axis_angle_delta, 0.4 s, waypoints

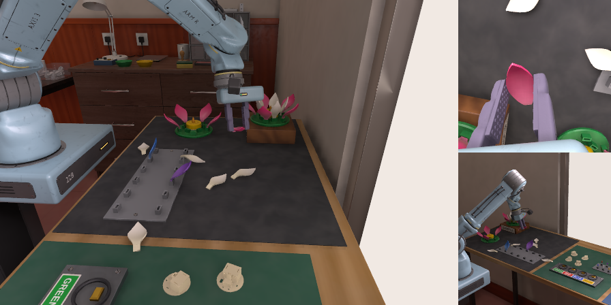R 572 19 81, 11 -28 -95, -92 -40 1, 27. Camera 609 -618 324, -6 90 -44, 100 7 0

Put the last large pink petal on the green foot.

position: -9.1 6.8 -0.3; rotation: -0.88 -0.29 -0.37 21.3; gripper: 1.8
